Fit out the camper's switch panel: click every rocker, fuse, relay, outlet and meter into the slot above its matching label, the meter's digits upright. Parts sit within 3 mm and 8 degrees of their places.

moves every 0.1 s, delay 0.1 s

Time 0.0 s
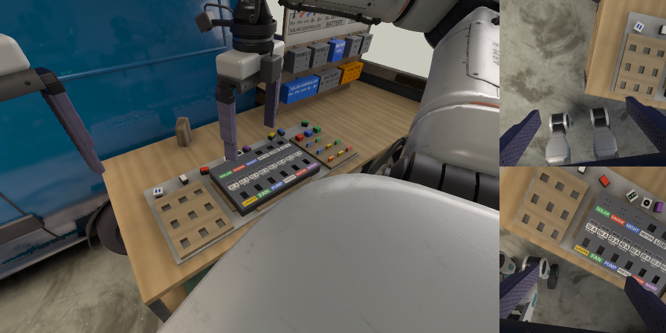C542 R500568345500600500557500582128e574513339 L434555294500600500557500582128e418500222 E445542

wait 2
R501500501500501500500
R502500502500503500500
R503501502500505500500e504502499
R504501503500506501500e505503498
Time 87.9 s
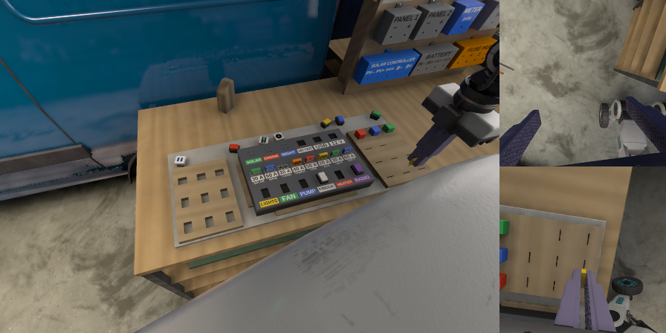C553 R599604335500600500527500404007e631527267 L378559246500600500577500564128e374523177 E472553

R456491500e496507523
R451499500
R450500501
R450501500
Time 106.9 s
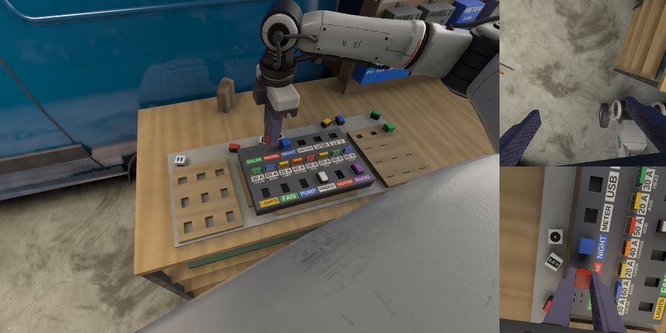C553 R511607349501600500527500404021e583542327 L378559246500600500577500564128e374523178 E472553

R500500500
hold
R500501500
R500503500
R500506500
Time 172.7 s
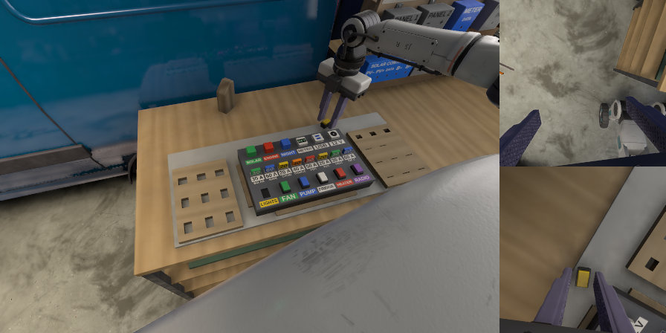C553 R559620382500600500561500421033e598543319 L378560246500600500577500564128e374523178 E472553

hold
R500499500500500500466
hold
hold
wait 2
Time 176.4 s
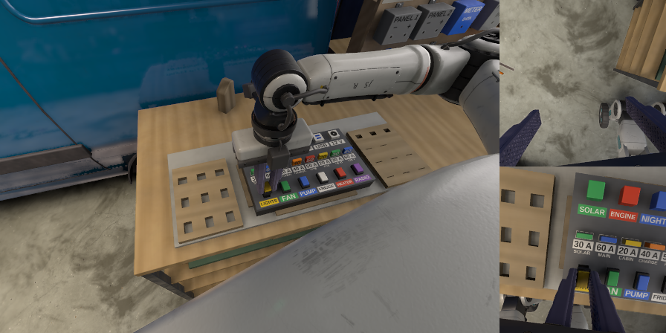C553 R508610316500600500596500527019e582545327 L378559246500600500577500564128e374523178 E472553

R500509500
R500509500
R500510500
R500514500
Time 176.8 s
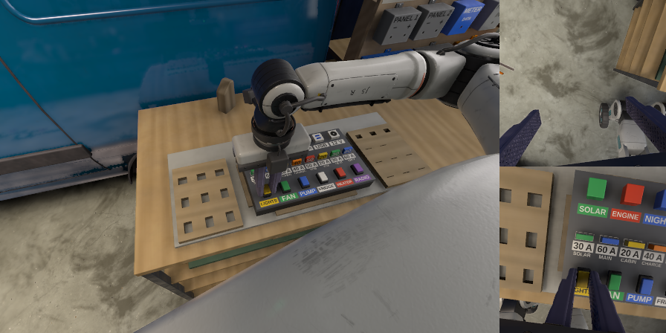C553 R508612316500600501596500527019e582546327 L378559246500600500577500564128e374523178 E472553

R500517500
R500517500499500500500
hold
hold
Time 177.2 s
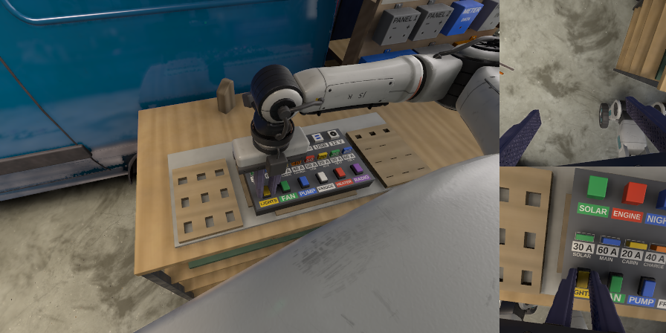C553 R508614316500600500596500527019e582547327 L378560246500600500577500564128e374524178 E472553

R500506500
R500500500
R500498500
hold
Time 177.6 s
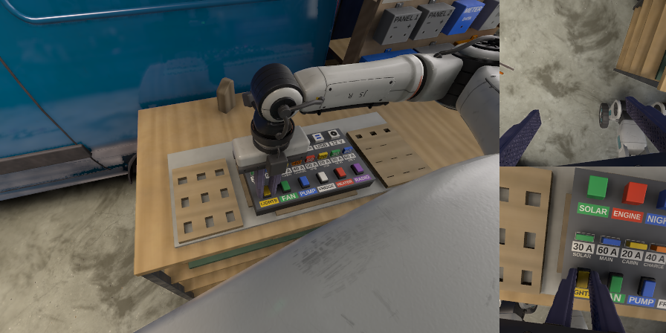C553 R508613315500600500596500527019e582546326 L378559246500600500577500564128e374523177 E472554

hold
hold
R500498500500500500513
hold
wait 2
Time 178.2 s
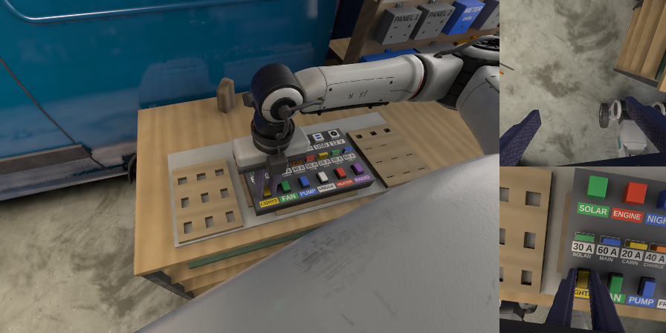C553 R508614315500600500596500527019e582546326 L378559246500600500577500564128e374523177 E472553

hold
hold
R500499500
R500487500
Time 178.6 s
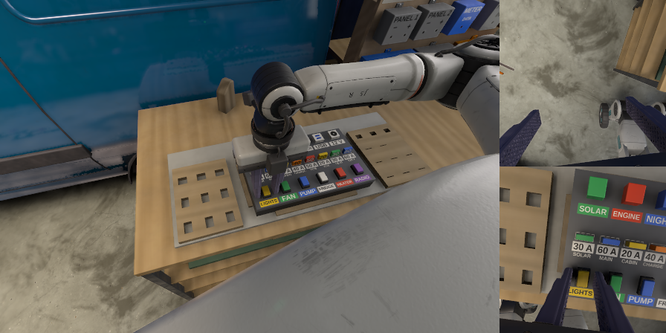C553 R508613316500600500596500527032e582546327 L378559246500600500577500564128e374523178 E472553

R502473501500500500540
R510463505500500500540
R519459510499500500540
R529462515499500500540e529480488
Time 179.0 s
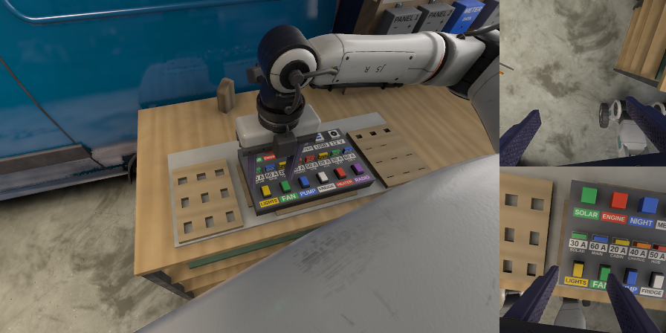C553 R512597318500600500596500527092e587539326 L378559246500600500577500564128e374523178 E472553

R536469519500500499536e535482483
R540475521
R542479522
R543481522
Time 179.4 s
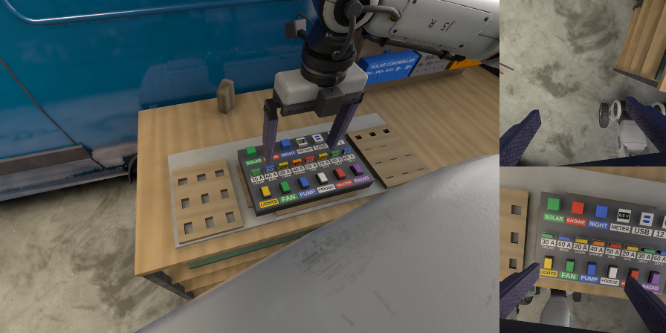C553 R530586327500600500596500527128e603534316 L378560246500600500577500564128e374524177 E472553

R543480523
R543481522
R540483521
R531486517
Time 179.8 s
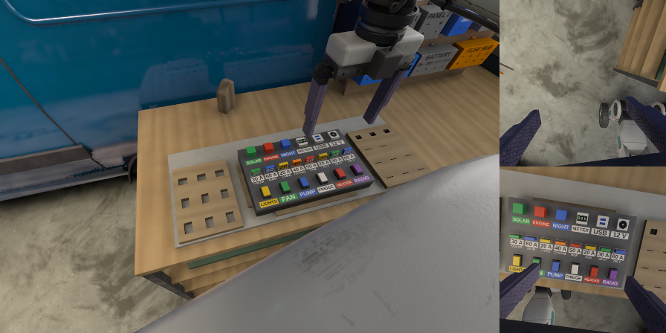C553 R548578337500600500596500527128e613532306 L378560246500600500577500564128e374524177 E472553

R521491511
R511495506
hold
R500500500500500500500
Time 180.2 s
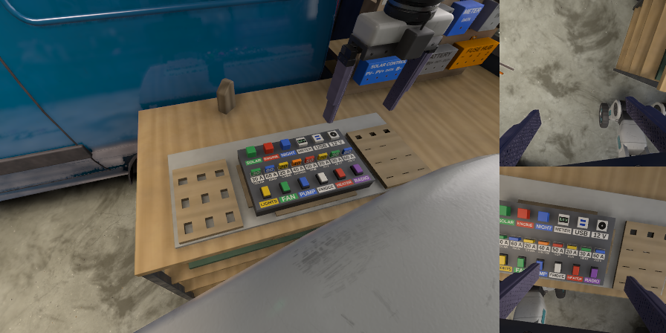C553 R554575340500600500596500527128e615532304 L378560246500600500577500564128e374524177 E472553

R499501500
hold
hold
hold
hold
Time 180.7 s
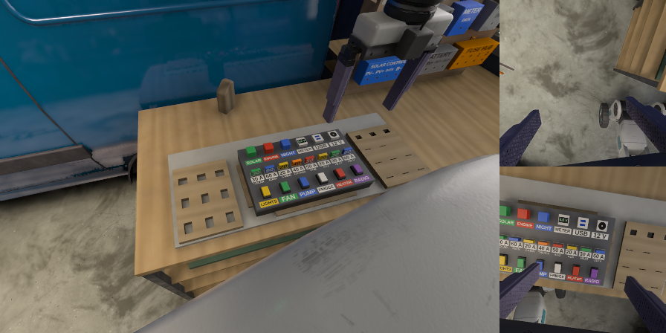C553 R554575340500600500596500527128e615532304 L378560246500600500577500564128e374524177 E472553

hold
hold
hold
hold
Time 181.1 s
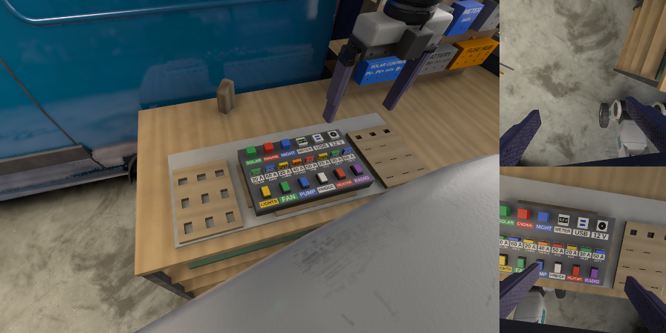C553 R554575340500600500596500527128e615532304 L378560246500600500577500564128e374524177 E472553

done
